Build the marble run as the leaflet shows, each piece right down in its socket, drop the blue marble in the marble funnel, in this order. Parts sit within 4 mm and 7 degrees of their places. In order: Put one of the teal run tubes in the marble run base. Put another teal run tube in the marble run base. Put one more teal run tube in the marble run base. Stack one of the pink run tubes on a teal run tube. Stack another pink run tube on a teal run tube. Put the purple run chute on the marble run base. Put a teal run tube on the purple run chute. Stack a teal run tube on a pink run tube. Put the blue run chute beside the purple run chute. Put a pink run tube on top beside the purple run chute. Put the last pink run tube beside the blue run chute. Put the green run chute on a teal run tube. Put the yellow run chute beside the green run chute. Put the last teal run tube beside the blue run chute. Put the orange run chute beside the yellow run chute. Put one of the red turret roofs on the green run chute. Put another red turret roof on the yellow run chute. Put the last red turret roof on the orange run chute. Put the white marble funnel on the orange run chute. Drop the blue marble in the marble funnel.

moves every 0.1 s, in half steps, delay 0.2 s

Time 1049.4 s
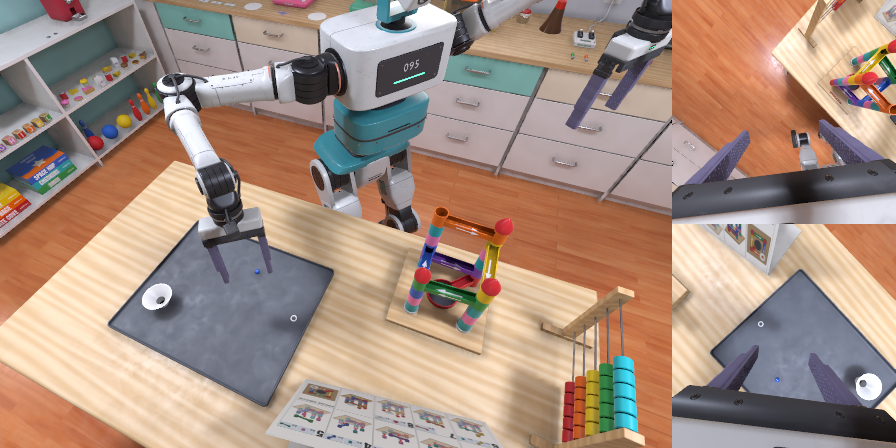C551 R436686358506598479403501477093e402613441 L639619422500600500414500449128e639566496

R395532498501516502500
R394532500502516501500
R396532501504516501500
R396532501503514503500
R396532501503514503500e500510485
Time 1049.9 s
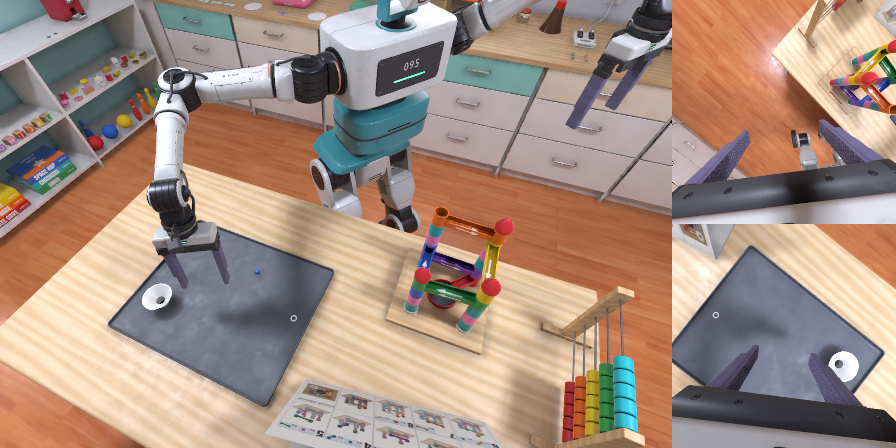C551 R407695358502598481400501492093e402613444 L639619422500600500414500449128e639565496

R394530500504516501500e503512480
R396532501504516501500e507512469 Le500502500
R407534499504514501500e511512461
R426534498502512501500
R451526499501508502500
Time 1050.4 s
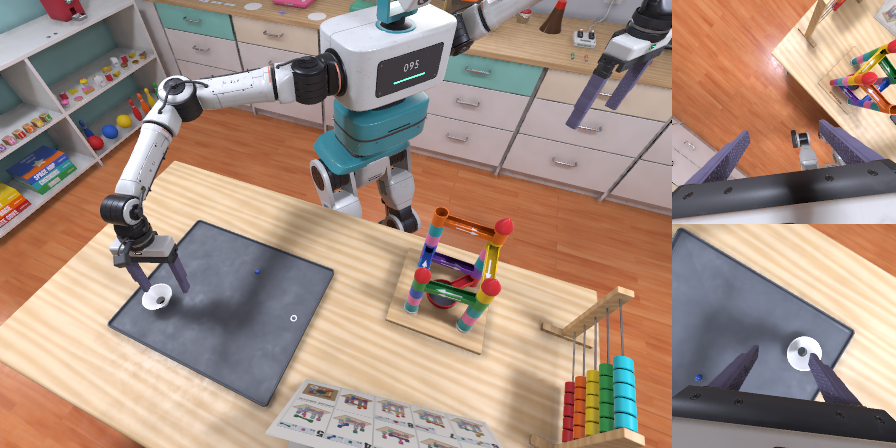C551 R381703358500599485400501504093e403615439 L639618422500600500414500449128e639566496

R477512500
hold
hold
hold
R499522498
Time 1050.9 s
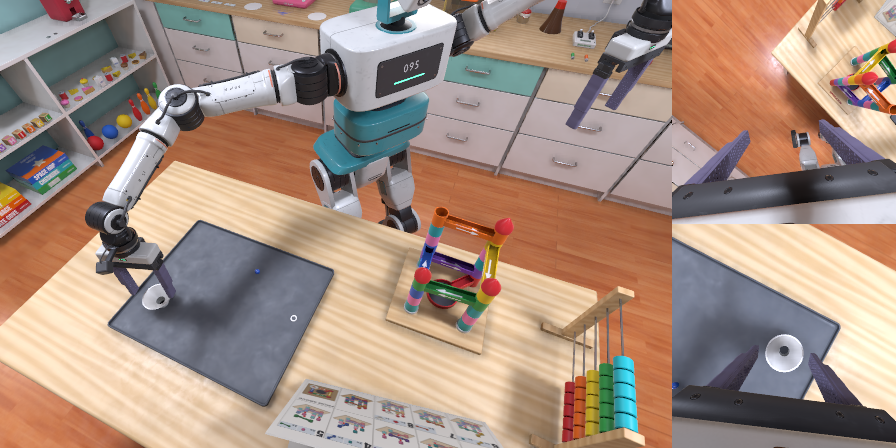C551 R373708358498599486400500509093e404617432 L639619422500600500414500449128e639566496

R499540498
R499538498
R498528499
R498518499
R500512500
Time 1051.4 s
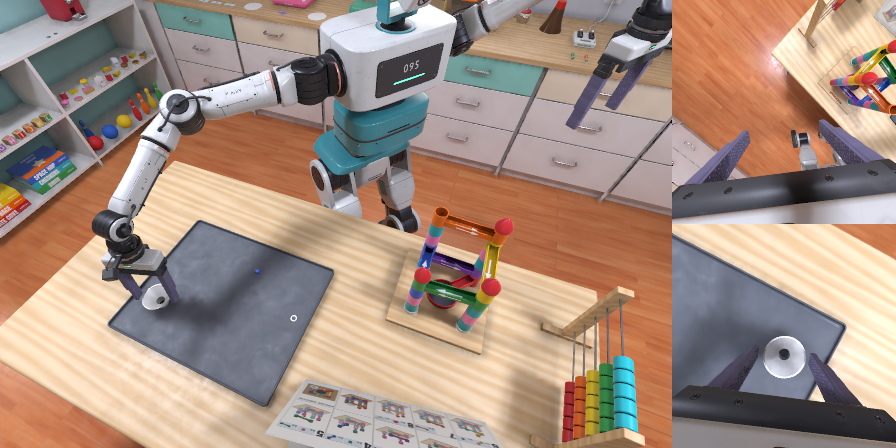C551 R372715358498599486400500509093e406618429 L639619422500600500414500449128e639566496

R500506500
hold
R500500500
R500500500500500500460
R500500500500500500460
R500500500500500500460
hold
R500500500500500500460
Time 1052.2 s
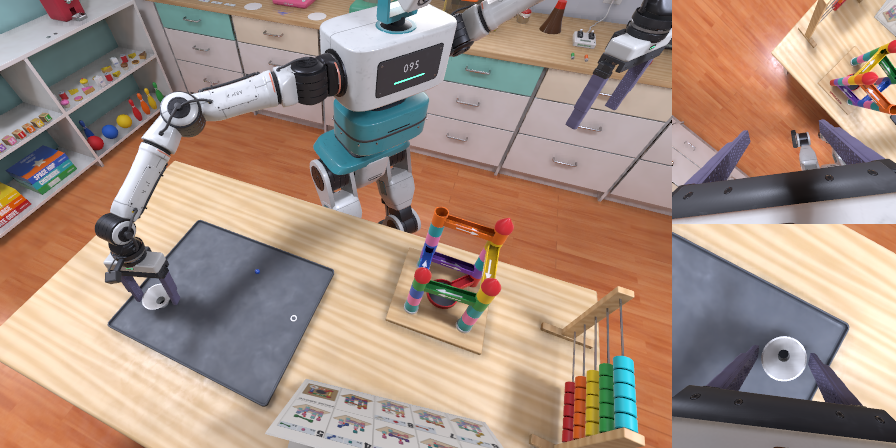C551 R372717358498599486400500509093e406618427 L639619422500600500414500449128e639566496

R500500500500500500490
R500496500500500500490
R500472500500500500490
R502444501
R506416502501494498500
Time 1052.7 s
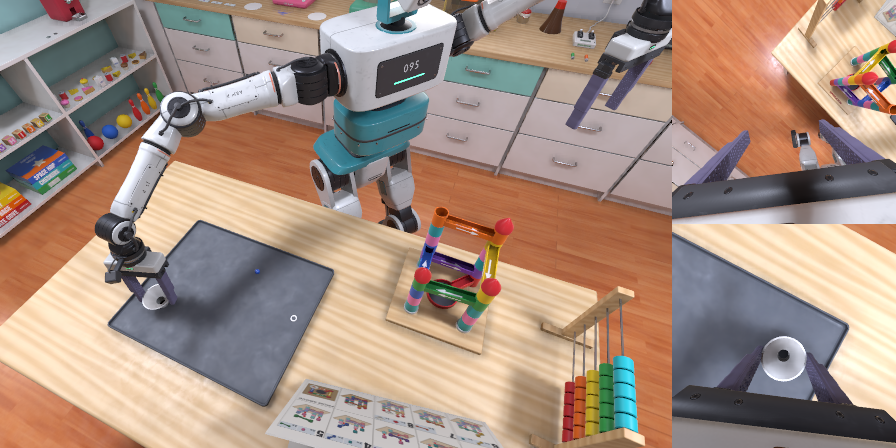C551 R372716358498599486400500509077e406618429 L639619422500600500414500449128e639566496

R508398500501488498500e490490537
R517392498502482501500e490492528
R528394495502478501500
R541402493502476501500
R555408488502476499500
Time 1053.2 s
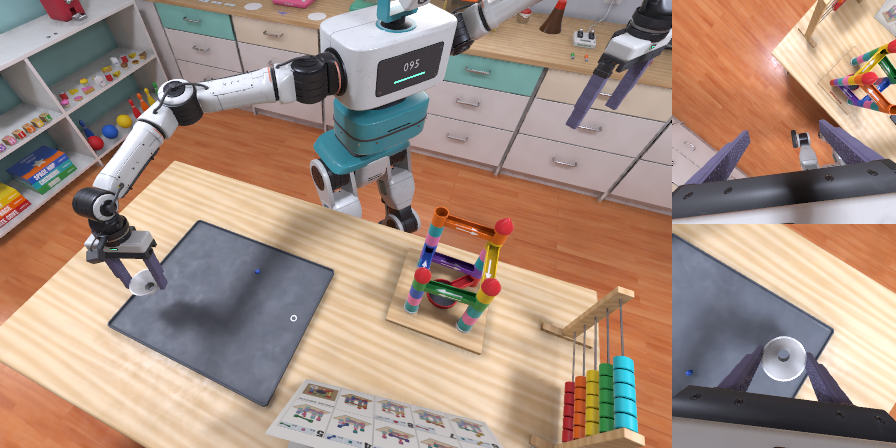C551 R375691358500599486400499498077e403614437 L639618422500600500414500449128e639566496

R571418484502478499500
R584432481502478499500
R595446478502476499500
R600458475501476498500e507504475
R604470477500478500500e508508471
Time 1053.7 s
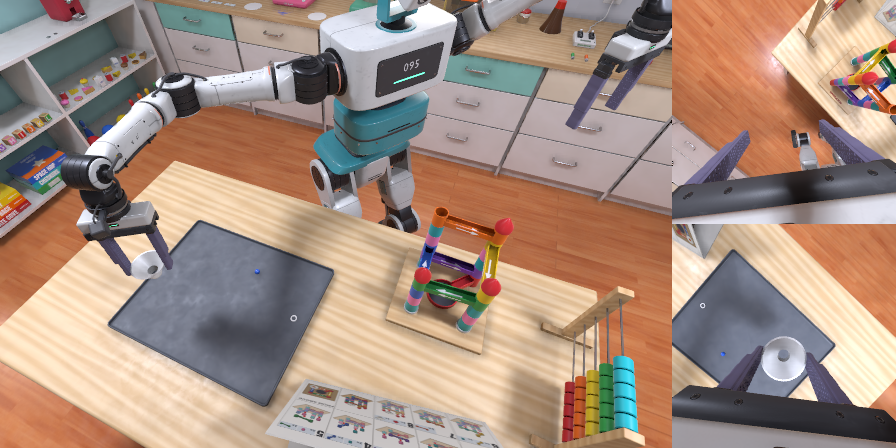C551 R393668354502599487403499477077e404611435 L639619422500600500414500449128e639566496

R605476479502478501500
R607482481502476499500
R609486482501476498500
R609488486501478498500
R610488491501478498500
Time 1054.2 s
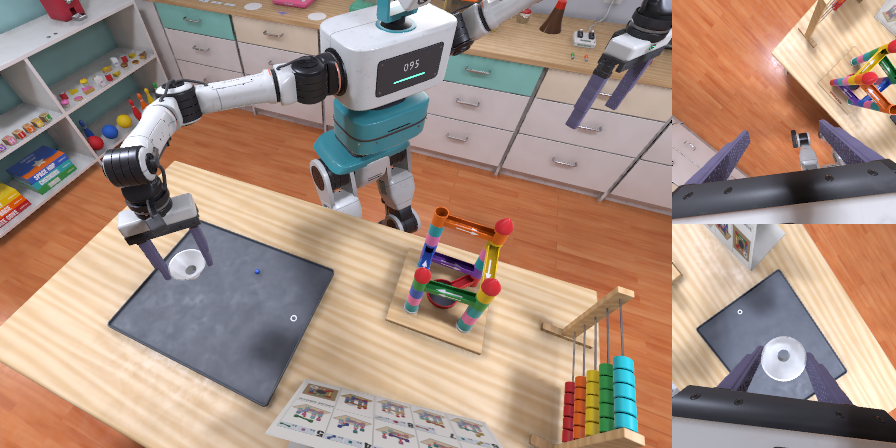C551 R419661348504599489409499458077e406612428 L639618422500600500414500449128e639566496

R609488497500476500500
R609486503500476500500
R609486509501476498500
R608484513501478498500
R605482518501478498500
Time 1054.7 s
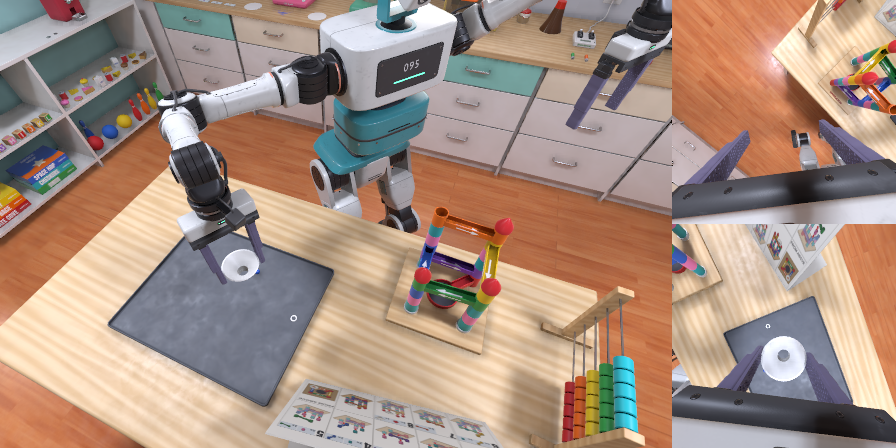C551 R449658347506599490420499439077e411612417 L639619422500600500414500449128e639566496

R606480523501476498500
R604480528500476500500
R603480532500476500500e541492455 Le501500498
R602480536501476498500
R602480538501478498500
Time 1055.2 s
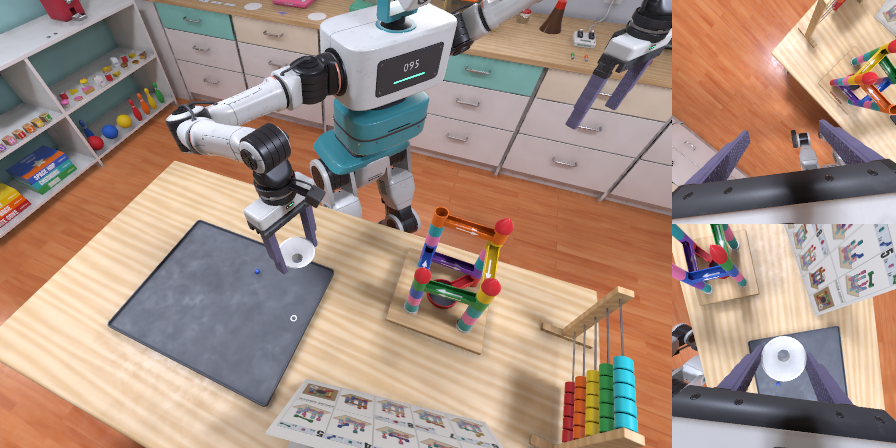C551 R481652353509599492437499422077e423612402 L639619422500600500414500449128e639566496

R600482542501478498500
R600484544501476498500
R600486544501476498500
R599486546501476498500e569486461
R599488546499476498500e570486465
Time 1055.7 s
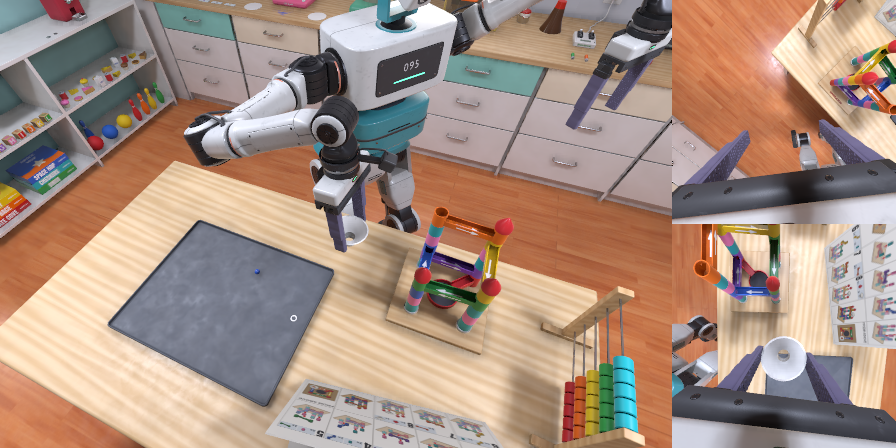C551 R506647363511599494454500411077e435611392 L639619422500600500414500449128e639566496

R599492548499476498500e573490468
R601494548501476496500e578490472
R598496545501478496500
R587498538501480498500
R569498527501484498500
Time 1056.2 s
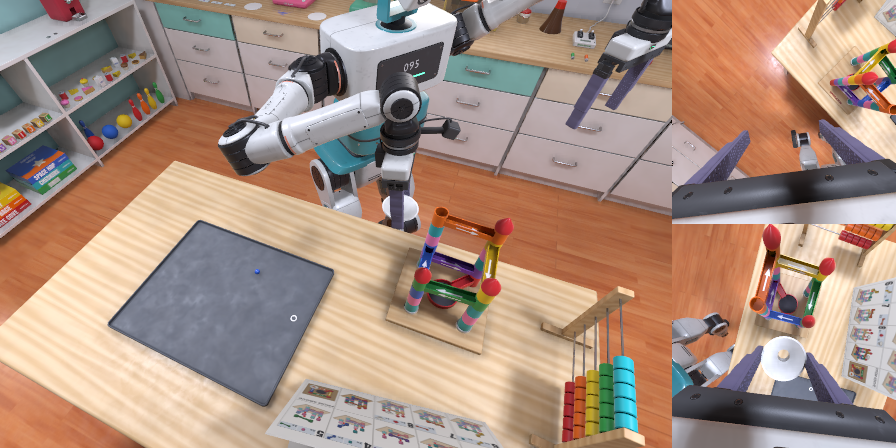C551 R534645376513599496476500403077e456607382 L639618422500600500414500449128e639566496

R539500515501490498500
hold
hold
hold
R525506509
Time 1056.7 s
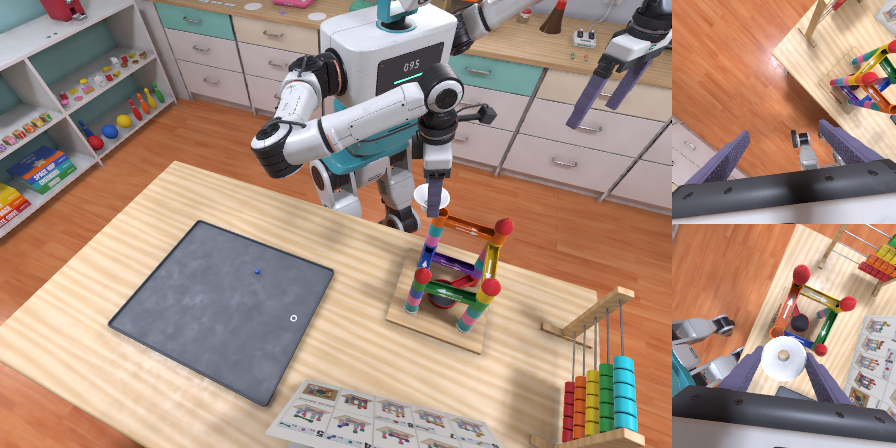C551 R548644382515599498488500401077e469606380 L639619422500600500414500449128e639566496

R547514517
R551522518
R538524512
R521522508
R506520502
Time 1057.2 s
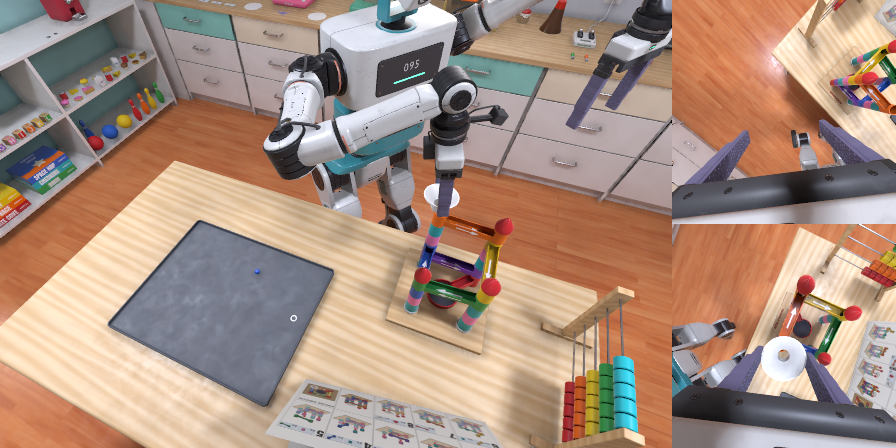C551 R557648385514599498488500401077e478607379 L640619422500600500414500449128e639566496

R500518500
R500514500
R500512500
R500510500
R500506500
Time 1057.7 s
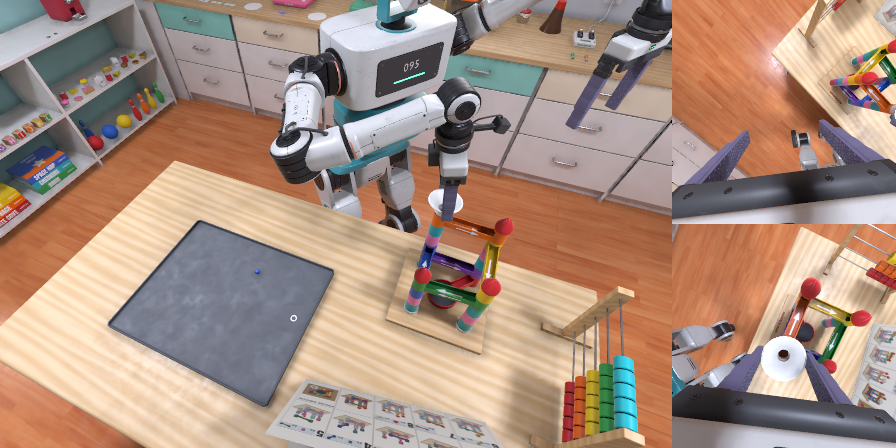C551 R559653386515599498487500401077e478609379 L639619422500600500414500449128e639566496

hold
hold
R500506500500500500514
hold
hold
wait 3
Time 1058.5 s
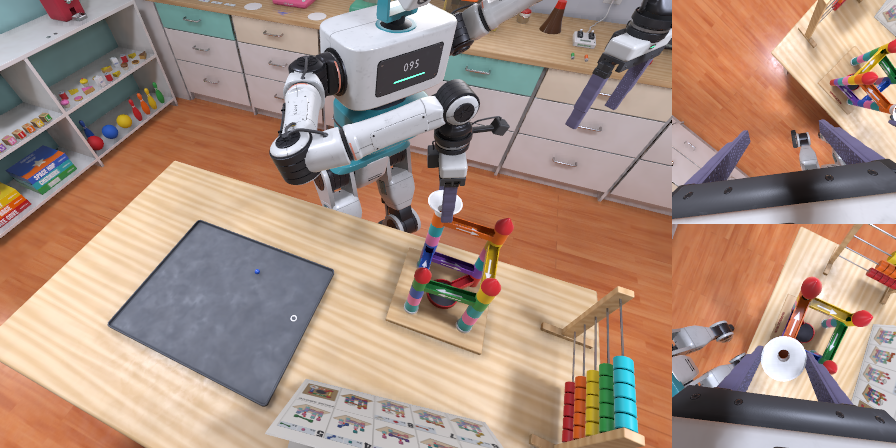C551 R559654386515599498487500401080e478610379 L639619422500600500414500449128e639566496

R498486499
R498462499
R481450501501500498500
R446454502500500494500
R416472498498500491500
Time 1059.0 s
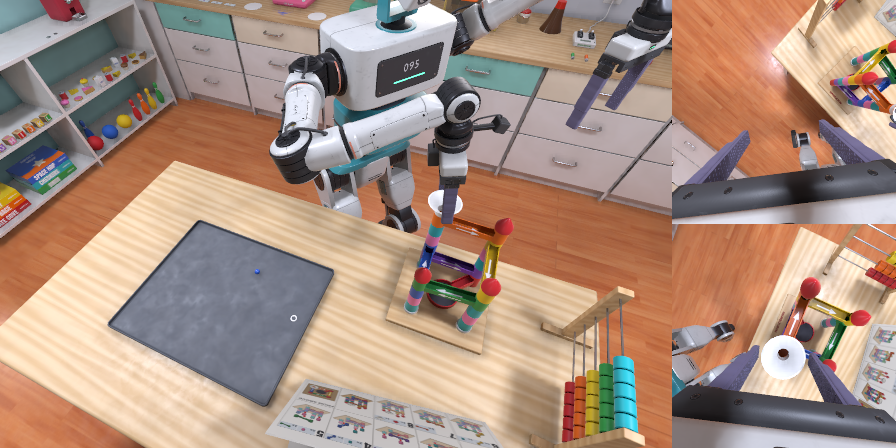C551 R559651386515599498487500401091e478608379 L639619422500600500414500449128e639566496

R401494498498498491500
R399514499500498494460
R401528500500500494460
R404538501502500494460
R404544501501498496500
